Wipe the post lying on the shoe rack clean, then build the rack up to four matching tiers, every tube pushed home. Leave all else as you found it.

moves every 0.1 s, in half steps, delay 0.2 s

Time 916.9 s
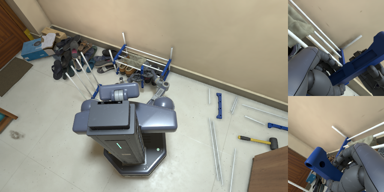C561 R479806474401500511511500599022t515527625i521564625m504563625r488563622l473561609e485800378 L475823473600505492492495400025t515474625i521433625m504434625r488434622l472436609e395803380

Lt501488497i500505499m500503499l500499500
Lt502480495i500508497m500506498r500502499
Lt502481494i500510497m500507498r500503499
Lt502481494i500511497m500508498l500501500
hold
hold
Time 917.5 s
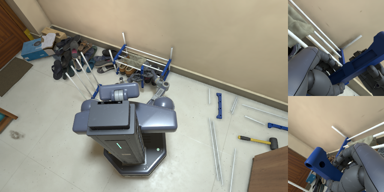C561 R479806474401500511511500599022t515527625i521564625m504563625r488563622l473561609e485800378 L475823473600505492492495400022t515471624i521434625m504434626r487433621l472437609e395803380

hold
hold
L497498500
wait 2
Rt499520494r500499500
hold
Rt499515496i500494498m500494497
Rt499505499i500498499m500498499r500499500
Rt500499500i500501500m500501500r500501500l500501500
Rt500498500i500502500m500502500r500502500l500503500
Rt500497500i500503500m500503500r500504500l500504500
Rt499496500i500504500m500504500r500505500l500505500
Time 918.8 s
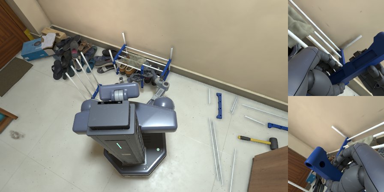C561 R479806474401500511511500599024t516526625i521565625m504564625r488563622l473561609e485800378 L474823473600505492492495400022t515471624i521434625m504434626r487434621l472438609e395803380

Rt499490499i500512500m500512500r500510500l500513501
Rt499490499i500512500m500512500r500511500l500513500
Ri500509500r500511500l500513500
Rt500497500l500508499 Lt500481494m501507497
hold
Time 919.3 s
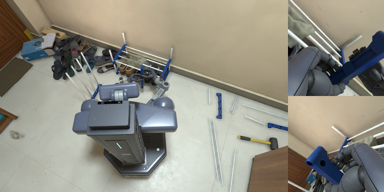C561 R479806474401500511511500599044t515517624i522576625m504575625r488573622l473574610e485800378 L474823473600505492492495400022t516471624i521434625m504435626r487434621l472438609e395803380

hold
Rt500501500
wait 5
R502498499
R510498497
R522500496
R541500494 L497496500501500502500
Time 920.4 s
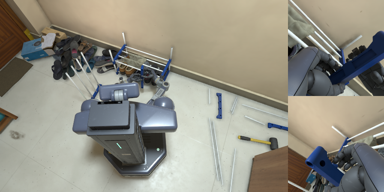C561 R479806474401500511511500599050t515514624i522579625m504579625r488580622l473582609e485800378 L474823473600505492492495400022t516471624i521434625m504435625r487434621l472438609e395803380

R555498493 L492492499502500503500
R560500493500500497500 L474482502507500510500
R554502492501498492500 L455472504510500517500
R538502494501496482500 L436460506514500525500
R521504494502496473500 L425452507517500530500e441482492
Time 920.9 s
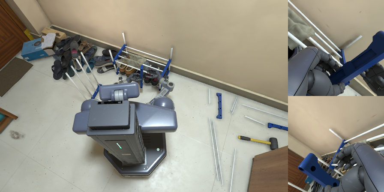C561 R491806472401501511511500599050t515514624i522579625m504579625r488580622l473582609e490800382 L472822473599509492493497400022t516471624i521434625m504435625r487434621l472438609e393803379

R508506494503496468500 L419448509520500530500t499481494e436478496
R502506496503494465500 L418448507519500531500e442476496
R500506497503494465500 L419448506519498531500e445474497
R502506496503494465500 L422448506519498531500e446470498
R504506495503494465500 L422450506519500531500e450468500
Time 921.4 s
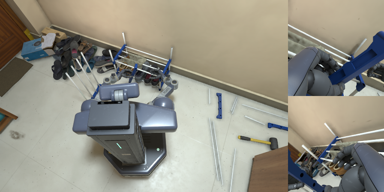C561 R497809471404526507506496600050t515514624i522579625m504579625r488580622l473582609e495801384 L451811475593536497492511401022t515471624i521435625m504435625r487434621l472438609e378799377

R505506496505494464500 L422448506520500533500e453466501
R506506495505494464500 L430448503520500533500e456466498
R508504494506494465500 L443450498519500531500e459468496
R509500496506494465500 L462450493520500530500e464470495
R509500496506494465500 L477450490520500530500
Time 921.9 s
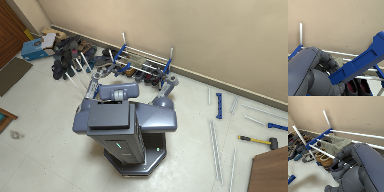C561 R498812470418557503498491600050t515514624i522579625m504579625r488580622l473582609e496801383 L429798477578562507488526404022t515471624i521435625m504435625r487434621l472438609e364790376

R511498494506492465500 L486450485519498531500
R511498494506492465500 L491450484519498531500
R512496496508494464500 L494450485520500533500
R512494496508494464500 L495452484519500531500
R511492494509494466500 L494452482519498531500
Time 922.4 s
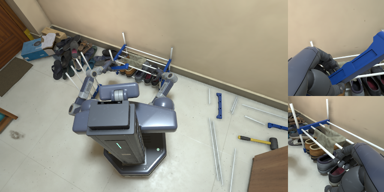C561 R502813468441581503488487598050t515514624i522579625m504579625r488580622l473582609e497802382 L421785475556580521480538410022t515471624i521435625m504435625r487434621l472438609e355782375

R512490493509494466500 L492452483519498531500e478466504
R514488495509494466500 L494454485517500530500e479464506
R512486496509494466500 L496460485518500527500e484470505
R511484494509494468500 L496468488514500522500
R511484494508494471500 L497478492508500514500
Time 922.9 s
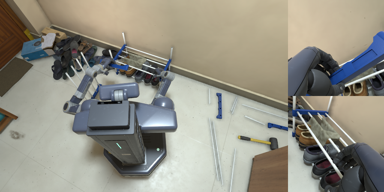C561 R507812467471595508478485596050t515514624i522579625m504579625r488580622l473582609e498803380 L418773471531588536468546417022t515471624i521435625m504435625r487434621l472438609e349773376

R508488497506496478500
R505492496504498485500 L502496499501500502500
R503494498501498492500 Li499511496m500508497r501502500
hold
hold
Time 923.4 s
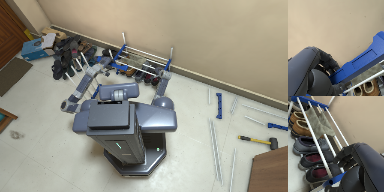C561 R510808467494599513470486594050t515514624i522579625m504579625r488580622l473582609e499804378 L417768470520588543463548420022t515471624i521435625m504435625r487434621l472438609e348769376

hold
hold
R500492500e494492499 L500492497e500494500
R500480500e494480499 L500480497e500482500
R500468500e499468498 L502466499e500468500
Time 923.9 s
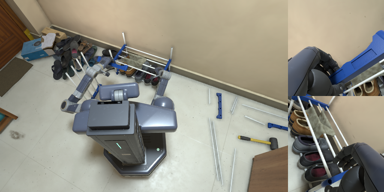C561 R510808467495599513469486594050t515514624i522579625m504579625r488580622l473582609e499804379 L417768470520588543463548420022t515471624i520435625m504435625r488434622l472438609e348769376

R502458499e499460498 L502456499e500458503
R502448499e498456504 L500448500e499452506
R499446498e498456507 L500446500e499452506
R500454500e498458501 L502452499e500456503
R502458499e499458498 L500456497e500460500
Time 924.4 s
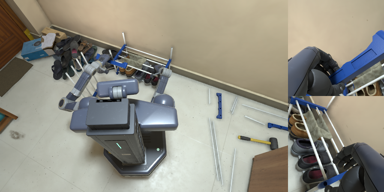C561 R510798467495599513469486594050t515514624i522579625m504579625r488580622l473582609e498795379 L417758470520588543463548420022t515471624i520435625m504435625r488434622l472438609e347760377

R502460499e500460497 L500458497e500460500
R500460500e500460497 L502458499e500460500
R500458500e499458498 L502456499e501458502
R500456497e499458498 L502456499e501458502
R500456497e499458498 L500456500e500458500
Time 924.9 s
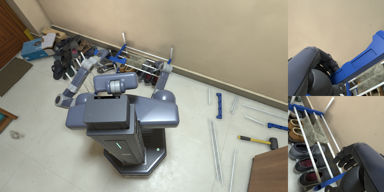C561 R510786467495599513469486594050t515514624i522579625m504579625r488580622l473582609e498783380 L417746470520588543463548420022t515471624i520435625m504435625r488434622l472438609e347748377

R502456499e500458500 L500456500e500456500
R500456500e500458500 L500456497e500458500
R500462500e500460497 L500462497e502462499
R500474500e501466492 L502474499e502470496
R502488499e501484492 L502488499
